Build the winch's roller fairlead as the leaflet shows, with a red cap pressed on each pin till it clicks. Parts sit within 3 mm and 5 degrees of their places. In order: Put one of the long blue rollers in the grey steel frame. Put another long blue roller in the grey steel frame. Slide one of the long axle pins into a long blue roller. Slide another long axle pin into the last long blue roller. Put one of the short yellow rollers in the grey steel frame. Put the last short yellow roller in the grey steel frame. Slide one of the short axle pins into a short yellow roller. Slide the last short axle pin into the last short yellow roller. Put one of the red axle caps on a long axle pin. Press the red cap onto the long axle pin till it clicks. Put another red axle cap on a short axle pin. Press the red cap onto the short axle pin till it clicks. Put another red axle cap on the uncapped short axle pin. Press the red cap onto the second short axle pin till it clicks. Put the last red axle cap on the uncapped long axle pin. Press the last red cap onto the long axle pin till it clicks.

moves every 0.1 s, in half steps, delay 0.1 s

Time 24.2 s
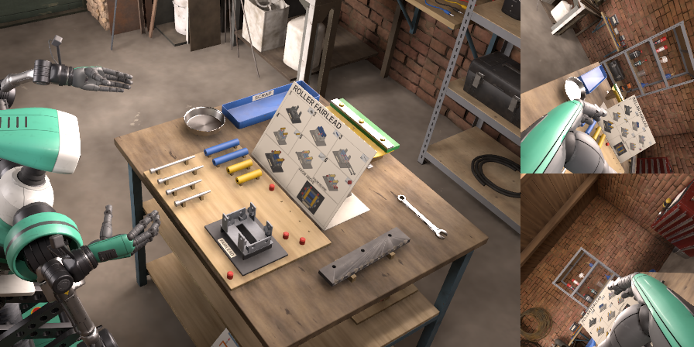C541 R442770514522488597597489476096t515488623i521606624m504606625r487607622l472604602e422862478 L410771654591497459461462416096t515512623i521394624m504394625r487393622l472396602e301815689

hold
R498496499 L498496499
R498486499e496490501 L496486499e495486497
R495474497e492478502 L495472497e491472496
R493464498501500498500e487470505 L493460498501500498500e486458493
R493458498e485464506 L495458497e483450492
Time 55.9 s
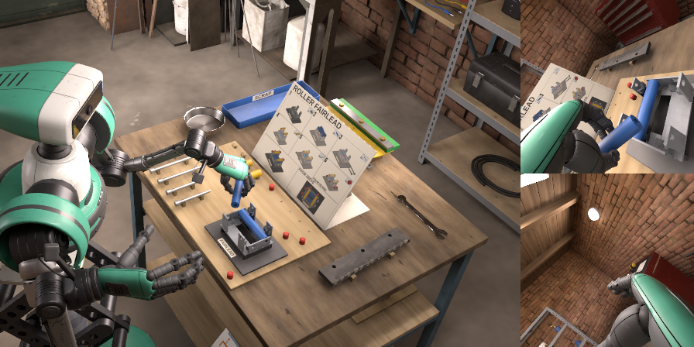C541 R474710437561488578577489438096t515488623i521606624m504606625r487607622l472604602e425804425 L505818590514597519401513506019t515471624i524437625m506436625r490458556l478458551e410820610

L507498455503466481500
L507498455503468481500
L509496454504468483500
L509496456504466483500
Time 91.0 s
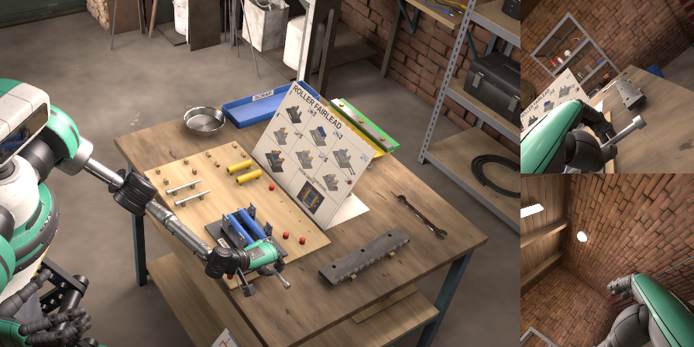C541 R433710407573488568567489426096t515488623i521606624m504606625r487607622l472604602e383804402 L533834530534589529424544452005t515463624i523443626m506443625r490457556l478458551e435801563

hold
hold
L496504507500500502500
L493508514502500501500
L490508519
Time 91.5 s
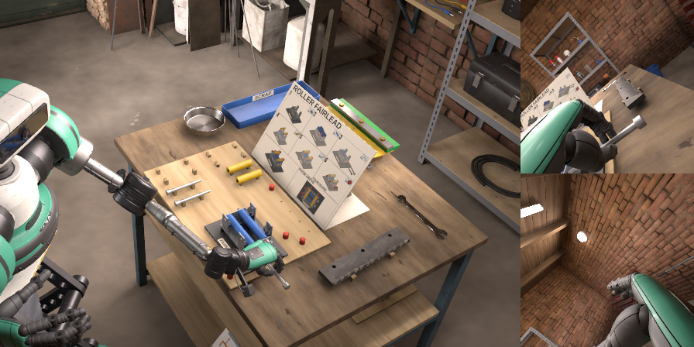C541 R433710407573488568567489426096t515488623i521606624m504606625r487607622l472604602e383804402 L532834530534590529424544452005t515463624i523443626m506443625r490457556l478458551e435801564

L488504519
L482500527
L476498535
L470500545
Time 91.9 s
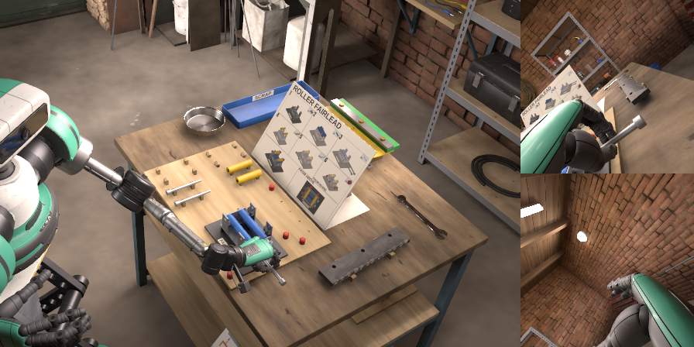C541 R433710407573488568567489426096t515488623i521606624m504606625r487607622l472604602e383804402 L529835535534589529424544452005t515463624i523443626m506443625r490457556l478458551e433803568

L469500549
L471500547t501485495i499509497m500509496
L475498537e484502541
L485498522
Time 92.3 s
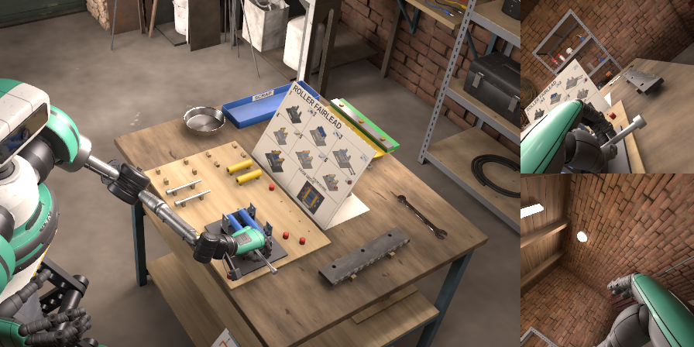C541 R433710407573488568567489427096t515488623i521606624m504606625r487607622l472604602e383804402 L524835544534589529424544452005t515463624i523443626m506443625r490457556l478458551e428805578

hold
hold
hold
L500500500t500492497i499504498m500504498
Lt500499500i500500501m500500501
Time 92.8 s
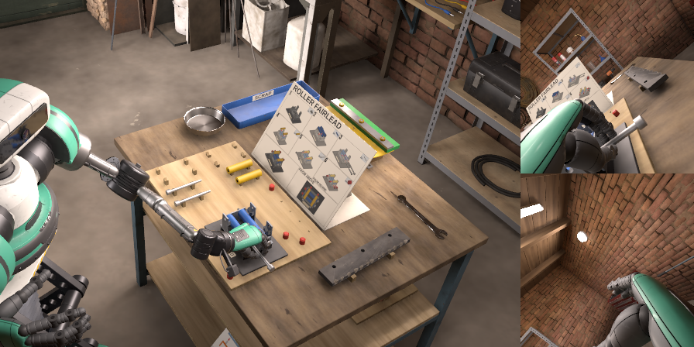C541 R433710407573488568567489426096t515488623i521606624m504606625r487607622l472604602e383804402 L522835546534589529424544452005t515463625i524443626m507444625r490457556l478458551e427805581

Lt500501500i500499500m500499500
Lt500501500i500498500m500498500
Lt500502500i500498499m500498499
Lt500502500i500497500m500497500
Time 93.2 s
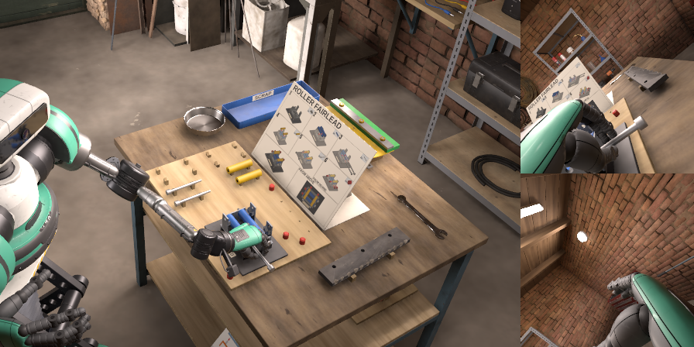C541 R433710407573488568567489426096t515488623i521606624m504606625r487607622l472604602e383804402 L522835546534589529424544452008t515465625i524442626m507442626r490457556l478458551e427805581

Lt500508500i500492500m500492500r500501504l501502502
Lt500506500l500501503
Li500496500r500502507l501502506
Li500499500r500501504l500501504
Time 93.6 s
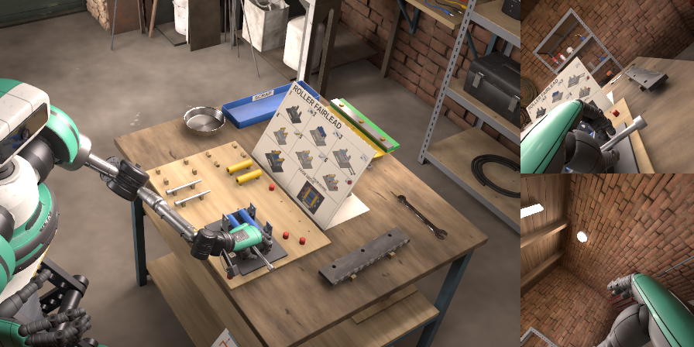C541 R433710407573488568567489426096t515488623i521606624m504606625r487607622l472604602e383804402 L522835546534589529424544452021t515471625i524435626m507435625r490458559l478459553e427805581

Lr500500504
Lr500500502l500500502
L499494496r500500502
L498482490r500500502
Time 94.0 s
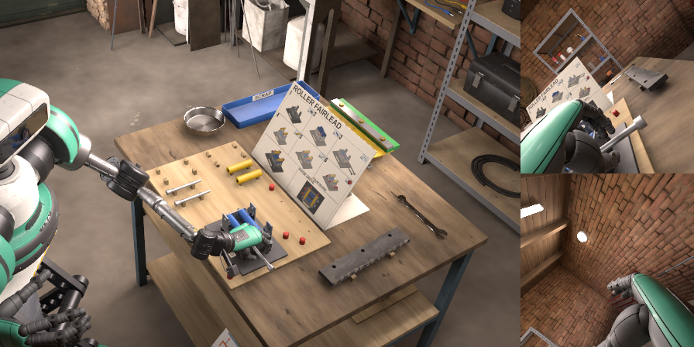C541 R433710407573488568567489426096t515488623i521606624m504606625r487607622l472604602e383804402 L522835546534589529424544452024t515472625i524434626m507433626r490459564l478460557e427805581

L501476473502498501500r500500502l500500501
L510478452505496503500
L521490431508496506500
L533500417510494508500l501500501
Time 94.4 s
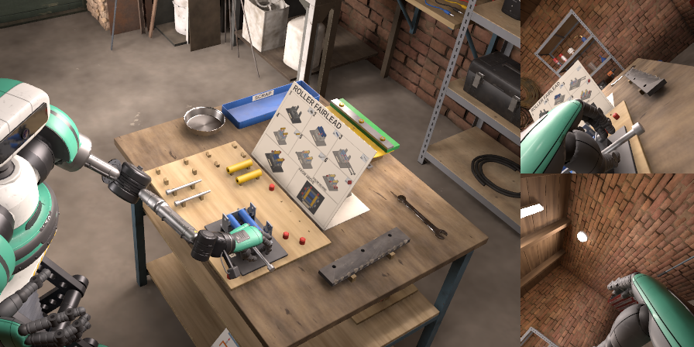C541 R433710407573488568567489426096t515488623i521606624m504606625r487607622l472604602e383804402 L523832541532589531424544452024t515473625i524434626m507433626r490459566l478460559e430804577

L535512419510492508500
L534520431510492506500
L526526458507496504500
L517528487
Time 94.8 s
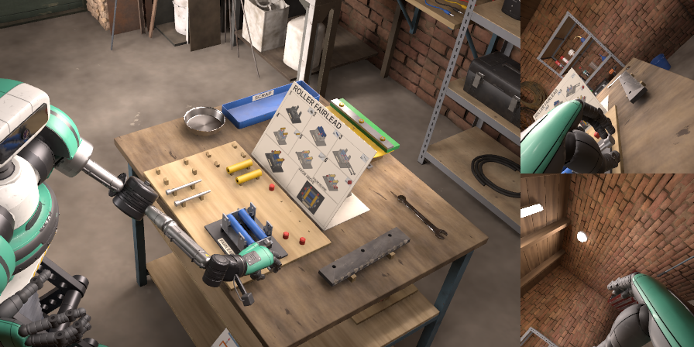C541 R433710406573488568567489426096t515488623i521606624m504606625r487607622l472604602e383804402 L529833526526588539425544451024t515473625i524434626m507433626r490459566l479460560e436799556

L508524506
hold
hold
L500500500
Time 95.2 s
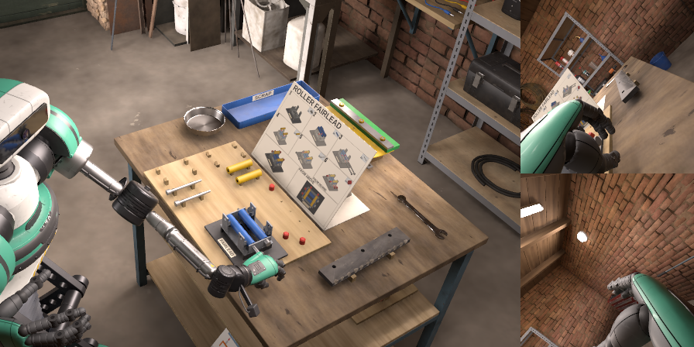C541 R433710407573488568567489426096t515488623i521606624m504606625r487607622l472604602e383804402 L531838525525588540424544452024t515473625i524434626m507433626r490459566l479460560e437797551

hold
L499500502
L493498512
L484498525500498500500
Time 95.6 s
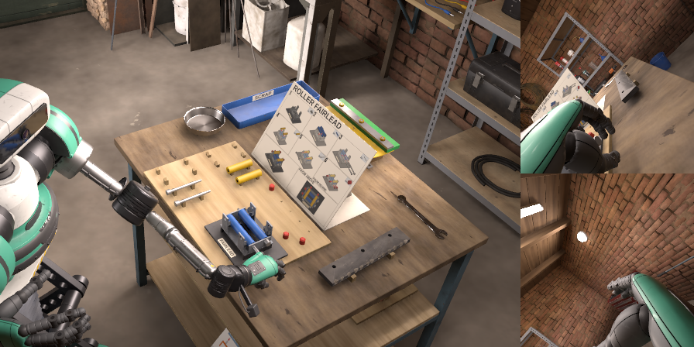C541 R433710406573488568567489426096t515488623i521606624m504606625r487607622l472604602e383804402 L531838525525588540424544452024t515473625i524434626m507433626r490459566l479460560e437797551

L477498533
L475498539500498502500e491518552
L472498544e488516557
L471500547m499500500
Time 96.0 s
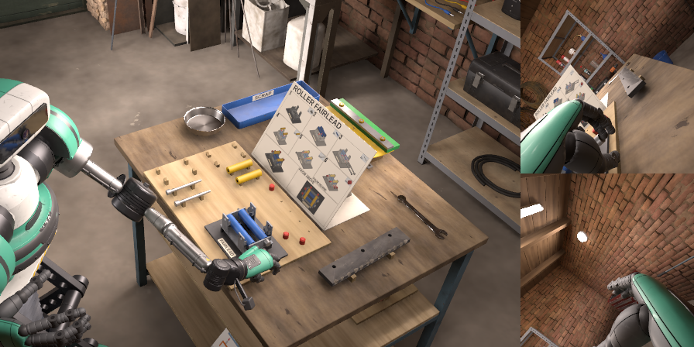C541 R433710407573488568567489426096t515488623i521606624m504606625r487607622l472604602e383804402 L528837531525588540425544451024t515473625i524434626m507433626r490459566l479460560e435801559

L472500542
L476500535
L480500528
L486500524
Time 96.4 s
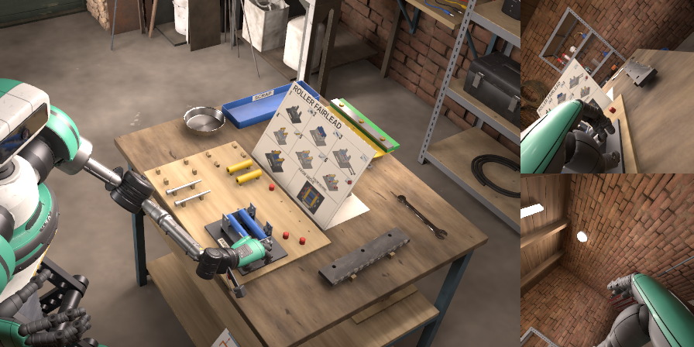C541 R433710407573488568567489427096t515488623i521606624m504606625r487607622l472604602e383804402 L522838539524588541424543451024t515473625i524434626m506433625r490459566l479460560e432804569

L485500522
L487498520502500500500
hold
L497500505
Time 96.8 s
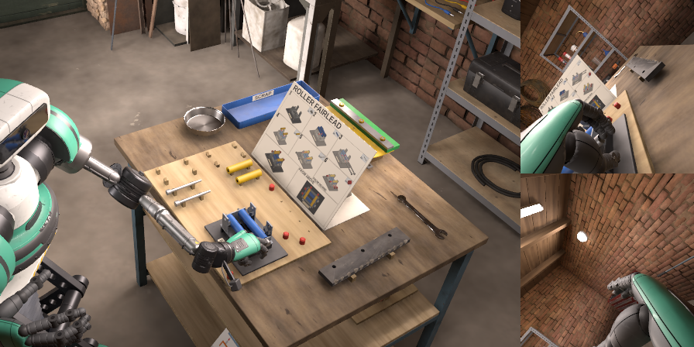C541 R433710407573488568567489426096t515488623i521606624m504606625r487607622l472604602e383804402 L519837544524588541425544451024t515473625i524434626m506433625r490459566l479460560e429805574

hold
Lm501500500
hold
L502494493
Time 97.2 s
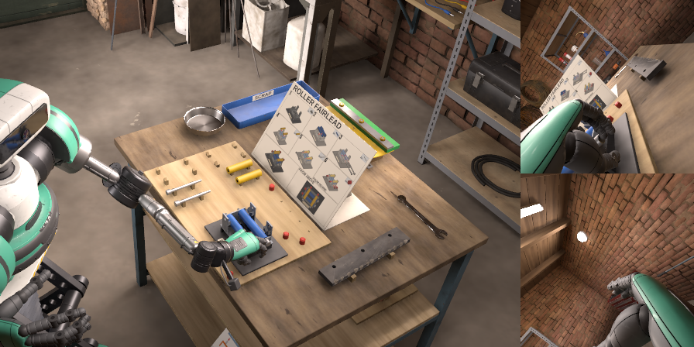C541 R433710406573488568567489426096t515488623i521606624m504606625r487607622l472604602e383804402 L519837544524588541424544451024t515473625i524434626m506433625r490459566l479460560e429805575

L506486482
L505468472
L503446470
L500434475500500498500
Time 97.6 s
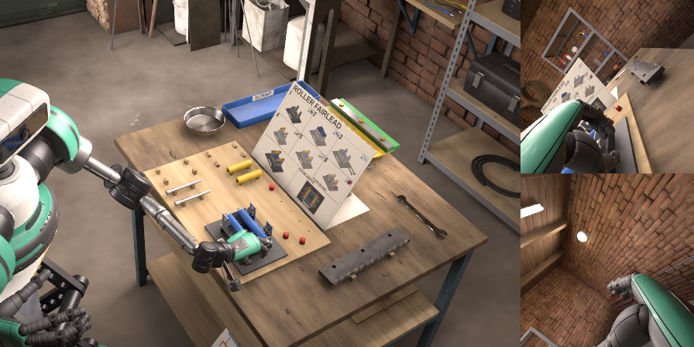C541 R433710407573488568567489426096t515488623i521606624m504606625r487607622l472604602e383804402 L520833540524588541424544451024t515473625i524434626m507433625r490459566l479460560e431804572

L497442482m499500500
L498464490e512488499
L501482496
L500496500
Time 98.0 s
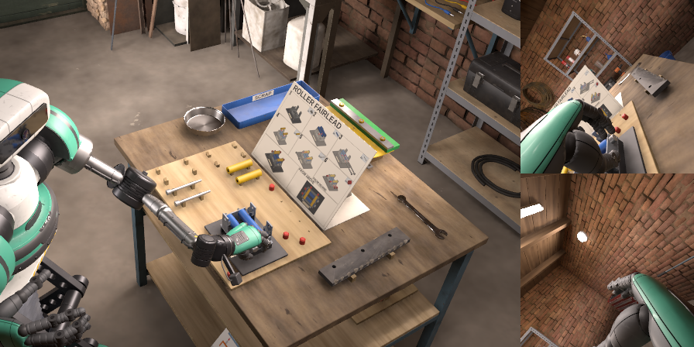C541 R433710407573488568567489426096t515488623i521606624m504606625r487607622l472604602e383804402 L519823537525588541425544451024t515473625i524434626m506433625r490459566l479460560e433802570

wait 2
L500500500
Lt500504500i500494501m500504497
Lt500516502i498481503m499516486
Lt500529501i496469501m499521469
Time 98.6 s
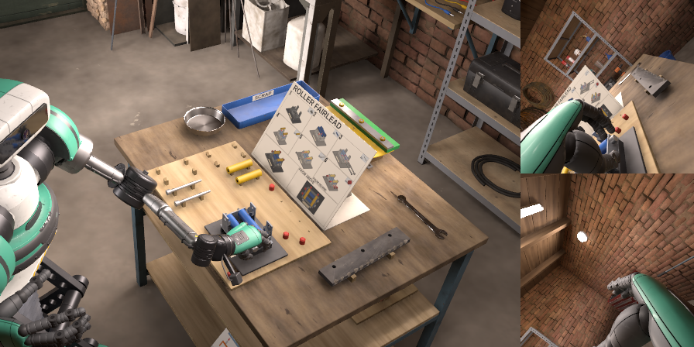C541 R433710407573488568567489426096t515488623i521606624m504606625r487607622l472604602e383804402 L519823537525588541425544451026t514475625i524430626m506436623r490459566l479460560e434801570

Lt501533498i495469497m500518461
Lt501524496i494481495m501507469
Li495491497m501500482
Lm501499492
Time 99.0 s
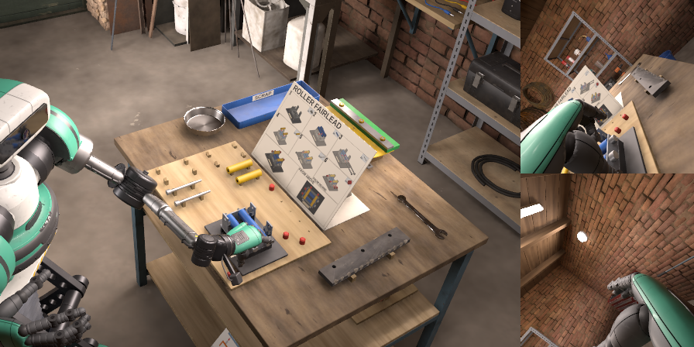C541 R433710407573488568567489426096t515488623i521606624m504606625r487607622l472604602e383804402 L519823537525588541425544451067t515510624i517398625m506457580r490459566l479460560e434801570

Lm500500496
hold
Lm500500499
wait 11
L499494519499506504500t500495501i500501500
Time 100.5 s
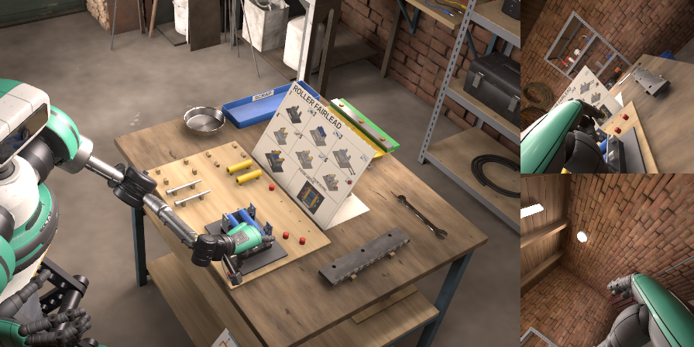C541 R433710407573488568567489426096t515488623i521606624m504606625r487607622l472604602e383804402 L519823537525588541425544451071t515512623i515395624m506456574r490459566l479460560e434801570

L498488540499512511500t500489501i500506501
L497482567498520517500t500484501i500511501
L495478584500526523500t500487500i500510500
L494476599498530525500t499487500
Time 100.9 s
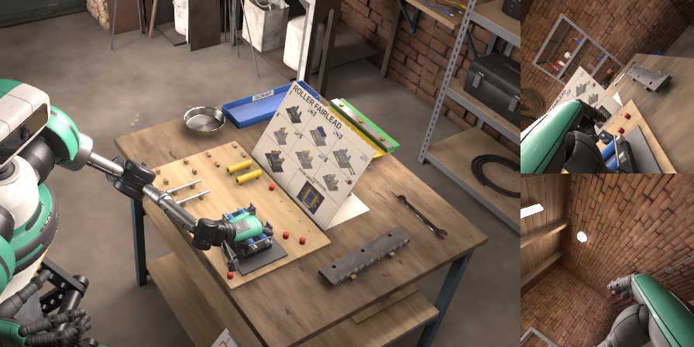C541 R433710406573488568567489426096t515488623i521606624m504606625r487607622l472604602e383804402 L519821546521590538417537459052t516499624i515406627m506456574r490459566l479460560e432801578

L495476600498530525500t499486500i500508499e470472599
L495478600500532523500t500486500i500511500e465464598
L495480600501534520500t500495500i500512500
L493484601503534518500t500498500i500511500
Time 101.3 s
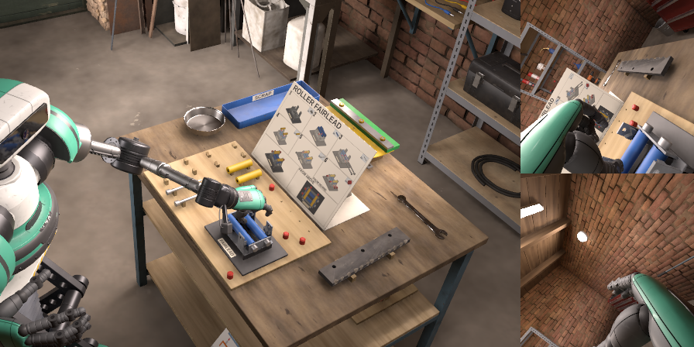C541 R433710407573488568567489427096t515488623i521606624m504606625r487607622l472604602e383804402 L518817566514593535405522479030t515483624i515418626m506456574r490459566l479460560e427796598

L493486601504534515500t500499500i500505500
L492490599505536511500t500498500i500503500
L492494597504538509500t500501500i500502500
L491500595505538505500t500496499i500507499m500500499r500500499l500500499
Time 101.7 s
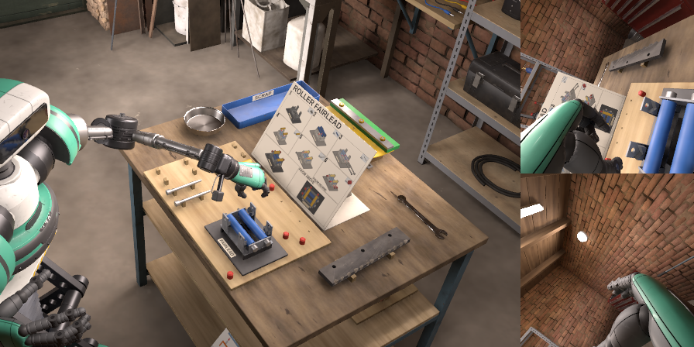C541 R433710407573488568567489427096t515488623i521606624m504606625r487607622l472604602e383804402 L517814586513593534401513504025t515481624i515426626m506456574r490459566l479460560e417788614

L490504591507538502500t500498500i500501500m500500501r500501500l500501500
L491508587508538498500t500495499i500504499m500500499r500500499
L492510583507536496500t500500501i500497500m500500501r500501500
L491514577508536492500
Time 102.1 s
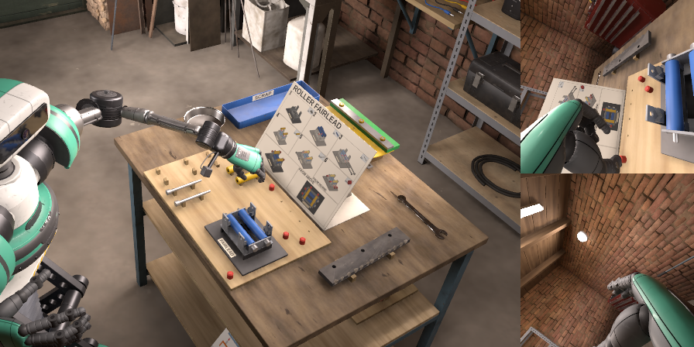C541 R433710407573488568567489427096t515488623i521606624m504606625r487607622l472604602e383804402 L516815604522591534405511531020t515478624i515430625m506457574r490460566l479461560e405777626

L492516572507536488500
L491520568507538486500
L491520568507536486500r500499500
L493518562507532488500
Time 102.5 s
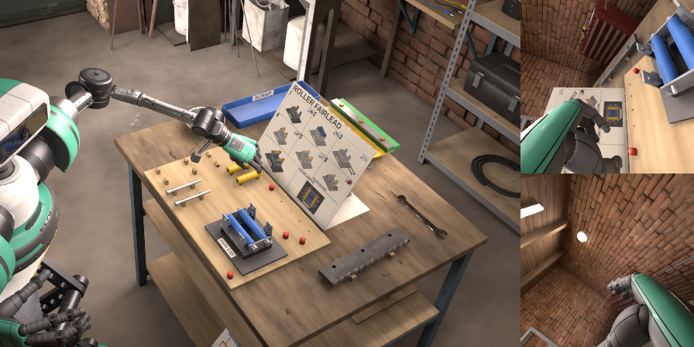C541 R433710407573488568567489426096t515488623i521606624m504606625r487607622l472604602e383804402 L514819619537587531417516554023t515480625i515426625m506457575r490460566l479461560e397763632

L495514553505526488500
L496516549506526490500
L495520553505528488500e495536497
L494526557507530486500e494572491
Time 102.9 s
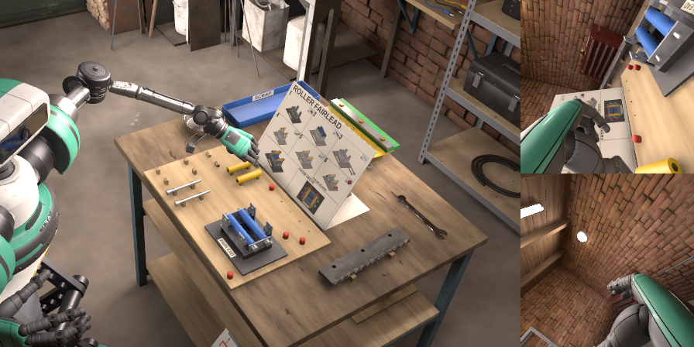C541 R433710407573488568567489426096t515488623i521606624m504606625r487607622l472604602e383804402 L514822630549583527430519569023t515480625i515426625m506457575r490460566l479461560e395759633

L492542556507528488500e497592482
L493556547506524490500e511594472
L498562525502516493500e520574472
L500554508501508496500
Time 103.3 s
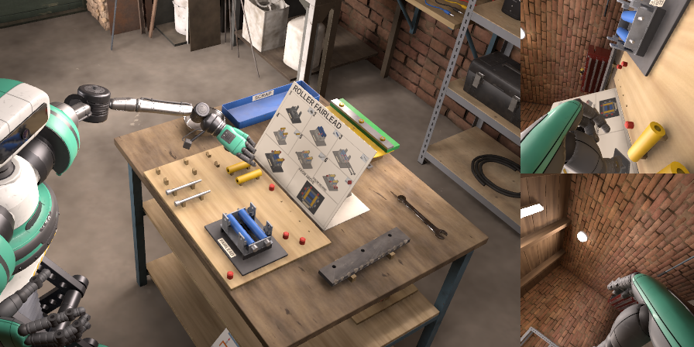C541 R433710407573488568567489427096t515488623i521606624m504606625r487607622l472604602e383804402 L513831640560578520446521581023t515480625i515426625m506457575r490460566l479461560e395775630

L500534500
hold
L500500500
hold
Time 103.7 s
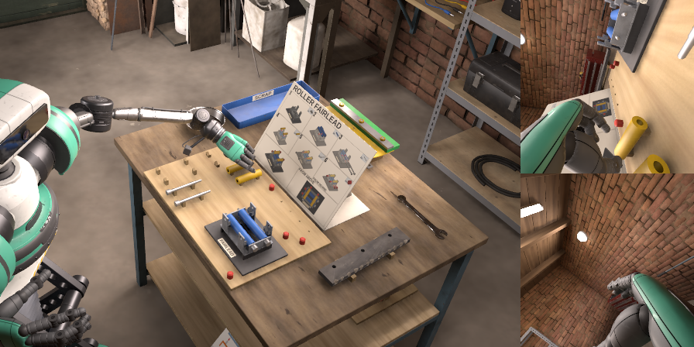C541 R433710407573488568567489426096t515488623i521606624m504606625r487607622l472604602e383804402 L513837641561577519448522582023t515480625i515426625m506457575r490460566l479461560e397782627

hold
L501514498500500502500
L503530495502498501500
L504540491502498501500
L504536493502498501500
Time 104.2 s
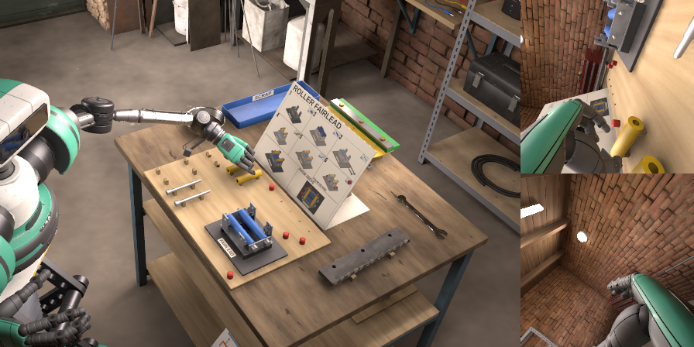C541 R433710407573488568567489426096t515488623i521606624m504606625r487607622l472604602e383804402 L513840640560577519447521582023t515480625i515426625m506457575r490460566l479461560e398784626

L503522495
L501508498
hold
Lt500495499i499502500
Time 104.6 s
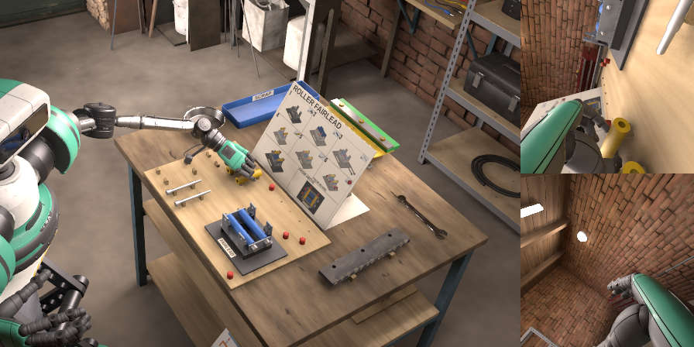C541 R433710407573488568567489426096t515488623i521606624m504606625r487607622l472604602e383804402 L514845639560577521446520582023t515480625i515426625m506457575r490460566l479461560e400786624

Lt500493499i499504500
Li500504500
Lt500496500i500504500
Lt500497500i500504500
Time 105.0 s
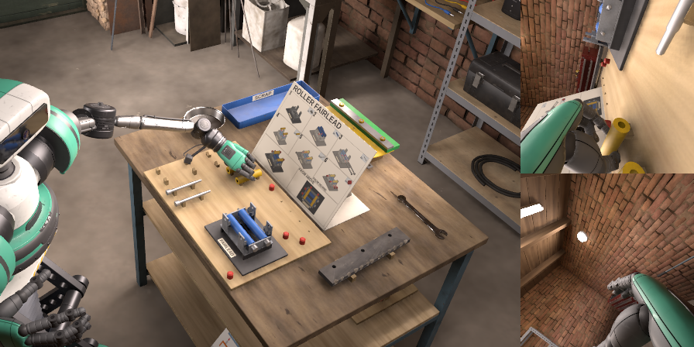C541 R433710407573488568567489426096t515488623i521606624m504606625r487607622l472604602e383804402 L514845639560577521446520582015t515473624i515430625m506457575r490460566l479461560e400786624

Lt500497500i500504500
Lt500501500i500504500
Lt500502500i500504500
Li500504500
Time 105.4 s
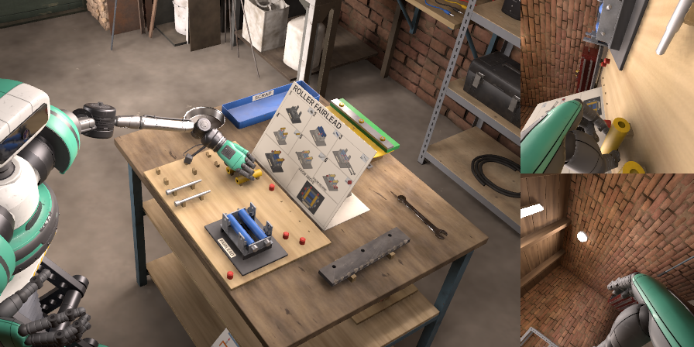C541 R433710407573488568567489426096t515488623i521606624m504606625r487607622l472604602e383804402 L514845639560577521446520582012t515473624i515434625m506457575r490460566l479461560e400786624

Li500503500
Lt501493499i501506499m500500499r500500499l500499499
Lt501486497i502512496m500500497r500500497l500500498
Lt502481495i503517494l501500497
Lm500500497r500500497l501499497
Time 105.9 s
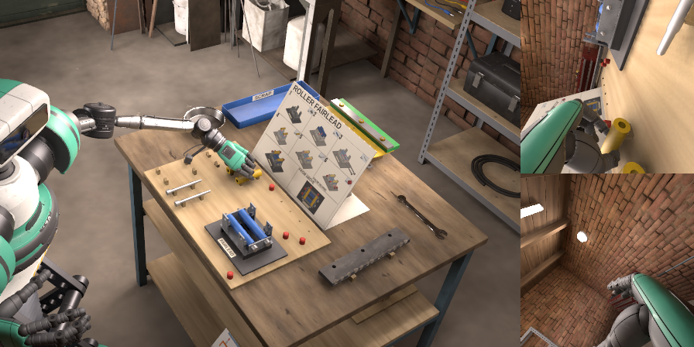C541 R433710407573488568567489426096t515488623i521606624m504606625r487607622l472604602e383804402 L514844639560577521446520582009t515471624i516437625m506456573r490460564l479461558e400786624

Lt502482495i503518494m500500497r500500497l501499497
Lm500500497
Lm500500497r500500497l500500498
Lm500500497l500500498
L500492500m500500497r499500497l500500498
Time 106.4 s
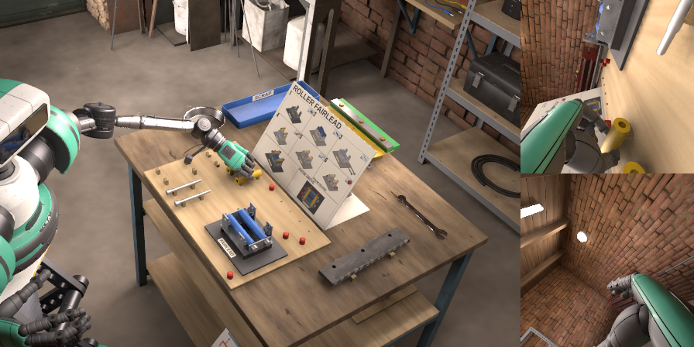C541 R433710407573488568567489426096t515488623i521606624m504606625r487607622l472604602e383804402 L514844639560577521446520582009t515470624i516437625m506456569r491460560l479460554e400786624

L500474500
L500450494m500500497r500499498l500499498
L503428479e480446528
L504416458
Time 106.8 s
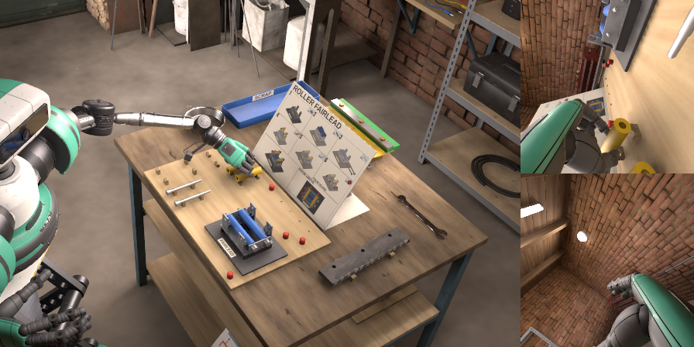C541 R433710407573488568567489426096t515488623i521606624m504606625r487607622l472604602e383804402 L514840639560577521446519582009t515471624i516437625m506456565r490460558l479460552e398784626

L504414437m500499499r499499499l500499499
L504428418
L507442407
L507460399498502500500r500498499
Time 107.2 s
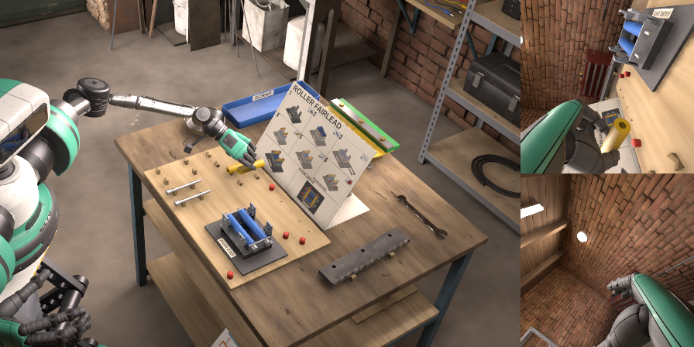C541 R433710407573488568567489426096t515488623i521606624m504606625r487607622l472604602e383804402 L515824627560577521446519582009t515471624i516437625m507455563r490458556l478458551e395769632

L508472395499502502500
L508482393
L509484390496500501500
L509488390496500501500
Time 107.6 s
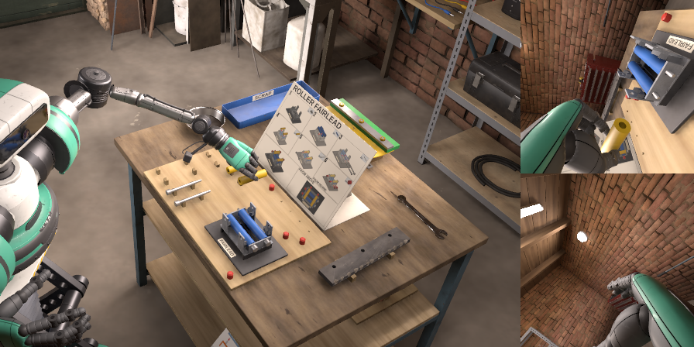C541 R433710407573488568567489426096t515488623i521606624m504606625r487607622l472604602e383804402 L516818606559578520447519582009t515471624i516437625m507455563r490457555l478458550e397763632

L509486390497500503500
L508486393
L508486393496500501500
L506490395496500501500
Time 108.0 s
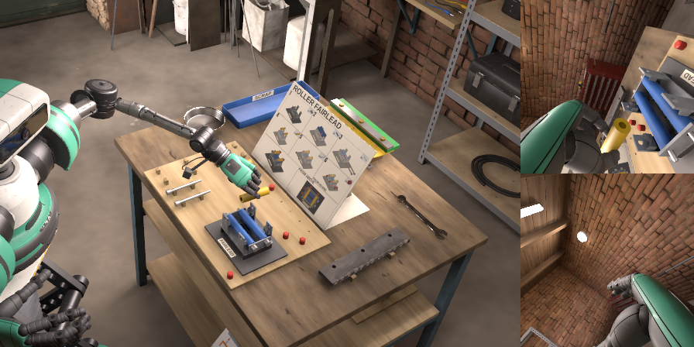C541 R433710407573488568567489426096t515488623i521606624m504606625r487607622l472604602e383804402 L517815584558579519446520582009t515471624i516437625m507455563r490457555l478458550e402772629

L507496399
L506508420
L504522451
L501524479498500500500
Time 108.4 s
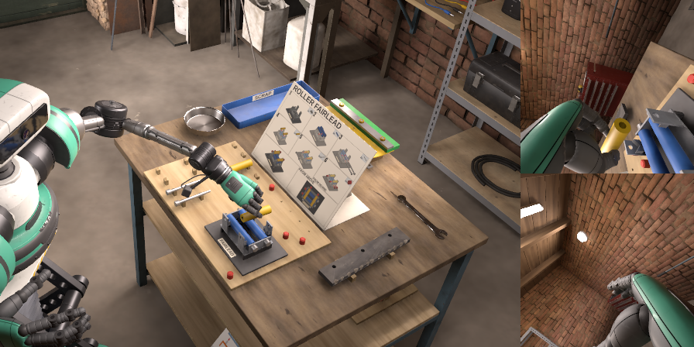C541 R433710407573488568567489426096t515488623i521606624m504606625r487607622l472604602e383804402 L519815564557580517446521582009t515471624i516437625m507455563r490457555l478458550e409784622

L499516494
hold
hold
hold
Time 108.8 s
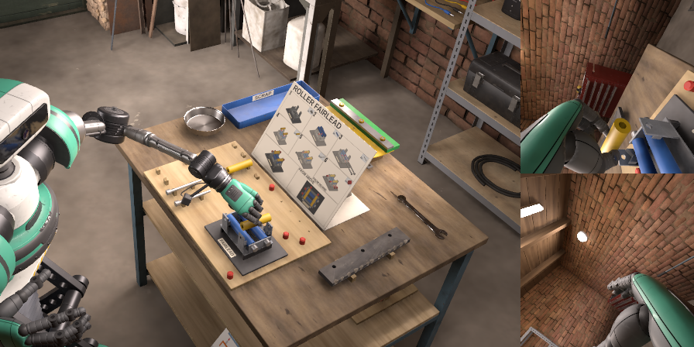C541 R433710407573488568567489426096t515488623i521606624m504606625r487607622l472604602e383804402 L519818562557580517446521582009t515471624i516437625m507455563r490457555l478458550e409787620

L502508500500498506500t503482494
L506518499498496509500
L506522500498496507500
L504522501
L500524502503498497500
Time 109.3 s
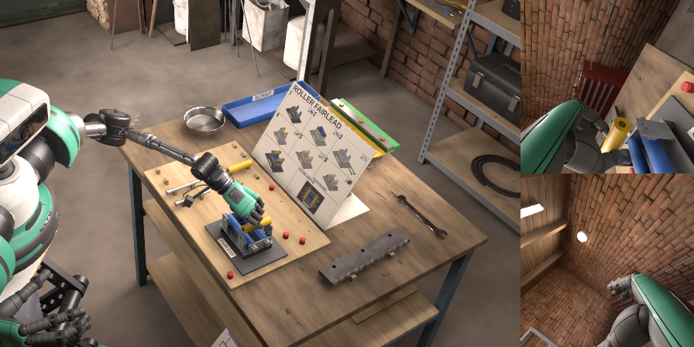C541 R433710407573488568567489426096t515488623i521606624m504606625r487607622l472604602e383804402 L519821561553583517444520580009t516470624i516437625m507455563r490457555l478458550e411788618

L498528499506498492500
L498528499507500488500
L498526499508500490500
L500516500504500493500
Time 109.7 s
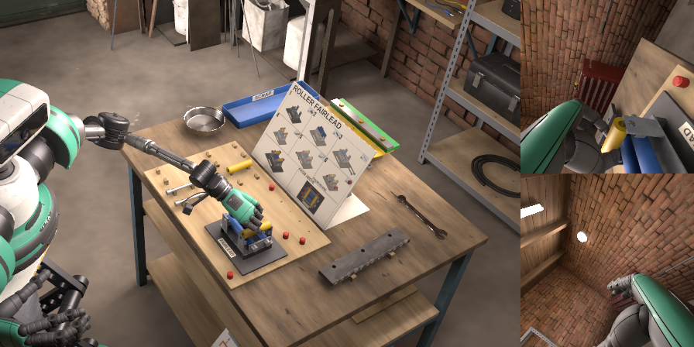C541 R433710407573488568567489426096t515488623i521606624m504606625r487607622l472604602e383804402 L519826561557580520444520580009t516470624i516437625m507455563r490457555l478458550e409791617

hold
hold
hold
Lt501491498i501509498
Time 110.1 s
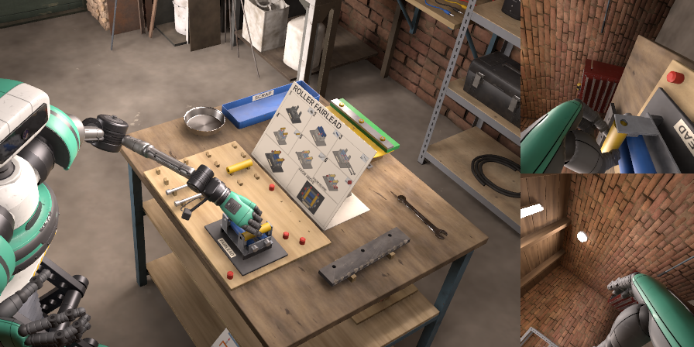C541 R433710407573488568567489426096t515488623i521606624m504606625r487607622l472604602e383804402 L520828561559578521445520581009t516470624i516437625m507455563r490457555l478458550e408792617

Lt501500500i500501500
Lt500501500i500499500
L500500500t500501500i500499500
Lt500501500i500498500
Lt500502500i500498500
Lt500503500i500497500
Lm500500501
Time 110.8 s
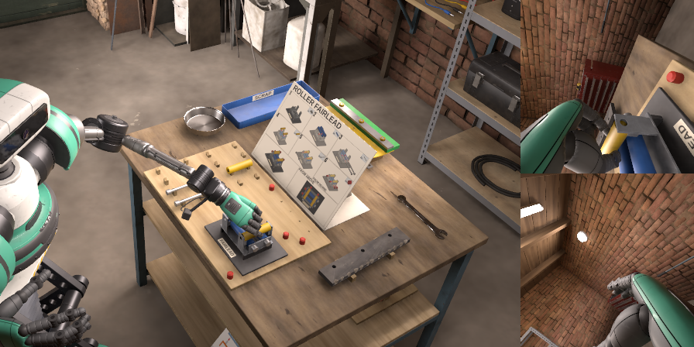C541 R433710407573488568567489426096t515488623i521606624m504606625r487607622l472604602e383804402 L519828561559578521445520581014t516473624i516434626m507455563r490457555l478458550e408792617

Lm500501505r500501502l500501501
Lt499500500i499499500m500502507r500502506l501502505
Lt499500500m500501507r500502504l500502504
Lm500500506r500502506l501501506
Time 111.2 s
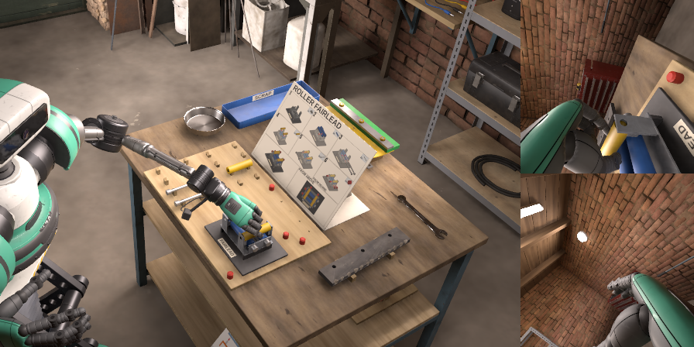C541 R433710407573488568567489426096t515488623i521606624m504606625r487607622l472604602e383804402 L519828561559578521445520581016t516476624i516431626m507457568r490458558l478460552e408792617

Lm500500502r500501505
Lm500500502r500501505l501500504
Lr500500502l500500502
L498496500m500499502r500500501
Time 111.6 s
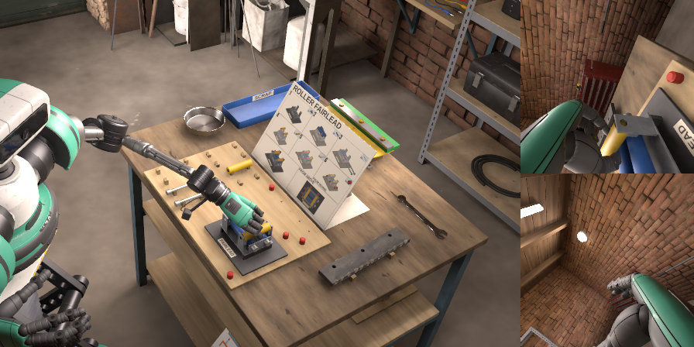C541 R433710407573488568567489426096t515488623i521606624m504606625r487607622l472604602e383804402 L519828561559578521445520581016t515476624i515431626m507457573r490460565l479461559e408792617

L499482502
L497464505t500502500i500498500
L496440507t500504500i500496500
L495428514
